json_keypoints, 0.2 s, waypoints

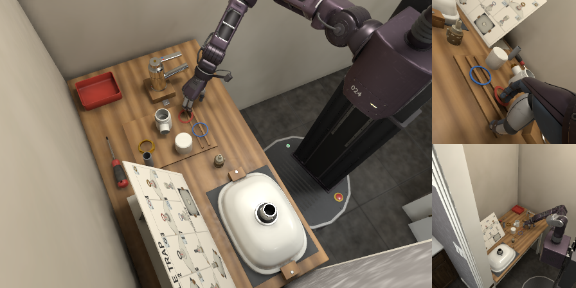R 403 -403 44, 0 0 -100, 99 13 0, 45, tips 13 10 104, 20 68 105, 5 68 106, -8 34 55, -18 33 50. Camera 791 102 1021, -32 -31 -90, -77 63 6
{"arm": {"points": [402.9, -403.3, 164.4, 370.4, -407.2, 44.5, 435.0, -398.8, 44.4], "thumb": [12.7, 10.5, 104.4], "index": [19.6, 68.2, 105.3], "middle": [4.9, 68.1, 105.7], "ring": [-8.2, 33.9, 55.3], "little": [-17.9, 32.9, 50.3]}}

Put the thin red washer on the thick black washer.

{"arm": {"points": [413.3, -401.8, 166.0, 365.8, -405.5, 47.0, 455.8, -397.8, 45.1], "thumb": [12.7, -4.5, 104.5], "index": [19.6, 82.2, 105.3], "middle": [4.9, 83.1, 104.7], "ring": [-8.2, 33.4, 55.6], "little": [-17.7, 32.9, 50.4]}}
